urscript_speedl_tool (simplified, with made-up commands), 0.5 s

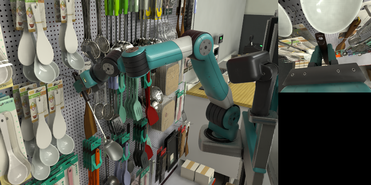R -208 308 859, -69 56 46, 55 0 83, 20. Camera 1717, 0 36 93, 100 0 0

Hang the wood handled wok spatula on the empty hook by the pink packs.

speedl(in_tool([-0.001, 0.000, 0.026, -0.01, 0.13, -0.01]), a=5)
rq_move(255)
